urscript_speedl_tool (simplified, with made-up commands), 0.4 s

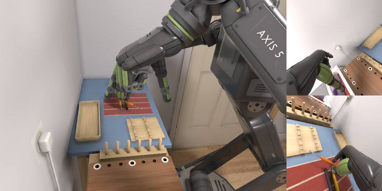R -59 507 797, 0 100 0, -57 1 -82, 0, tips 15 35 124, 16 56 126, 7 44 66, -10 41 59, -22 40 53. L 1 188 321, 0 100 0, 100 0 -1, 72, tips 15 12 123, 15 -106 124, 6 -43 75, -10 -40 66, -22 -39 60. Base. Camera 565, 3 50 86, 100 -7 0

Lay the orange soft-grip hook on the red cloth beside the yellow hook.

right: speedl(in_tool([-0.088, -0.028, 0.000, 0.00, 0.00, 0.72]), a=5)
right: rq_move(254)
right: set_thumb([0.000, 0.000, 0.000])
right: set_index([0.000, 0.000, 0.000])
right: set_middle([0.000, 0.000, 0.000])
right: set_ring([0.000, 0.000, 0.000])
right: set_little([0.000, 0.000, 0.000])
left: speedl(in_tool([0.000, 0.000, 0.000, 0.00, 0.00, 0.00]), a=5)
left: rq_move(66)
left: set_thumb([0.000, 0.000, 0.000])
left: set_index([0.000, 0.000, 0.000])
left: set_middle([0.000, 0.000, 0.000])
left: set_ring([0.000, 0.000, 0.000])
left: set_little([0.000, 0.000, 0.000])
set_base([0.000, 0.000, 0.000])
